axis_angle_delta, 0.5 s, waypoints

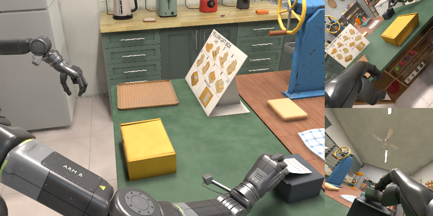R 646 -515 115, 94 2 -35, 35 -16 92, 0, tips 16 42 123, 24 50 125, 7 51 125, -10 40 61, -21 40 55. L 439 274 138, 0 0 -100, -71 71 0, 30, tips 15 -24 124, 24 -69 125, 6 -69 126, -10 -40 66, -21 -39 60. Base. Camera -42 -816 688, 58 66 -49, 74 -67 -3

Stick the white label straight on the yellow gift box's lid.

right position: -1.1 0.8 6.6; rotation: -0.42 -0.89 0.18 8.3; gripper: 0.0; thumb: 0.3 2.6 -1.3; index: -0.5 -1.7 -0.8; middle: -0.2 -1.2 -0.7; ring: 0.0 0.1 -0.4; little: 0.0 0.1 -0.4
left position: 0.0 0.0 0.0; rotation: -0.20 -0.98 -0.01 0.1; gripper: 3.0; thumb: 0.0 0.0 0.0; index: 0.0 0.0 0.0; ring: 0.0 -0.1 0.0; little: 0.0 0.0 0.1
base: 0.0 0.0 0.0
